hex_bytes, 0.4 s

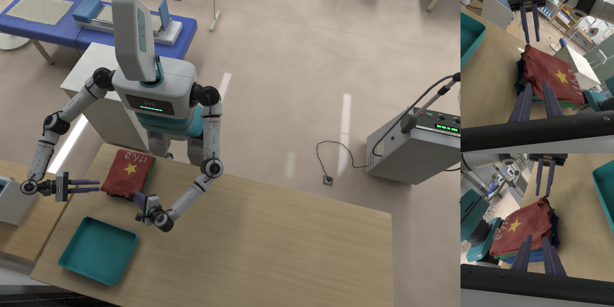R -615 1218 440, 86 46 21, -18 67 -72, 25. L -417 1220 391, -67 46 59, 17 -67 72, 24. Base. Camera 2100, 2 89 46, 100 -2 0

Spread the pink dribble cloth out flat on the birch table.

8128726AE7E180F7CBCEF80F78B6AF8167EC83ACF2800800800
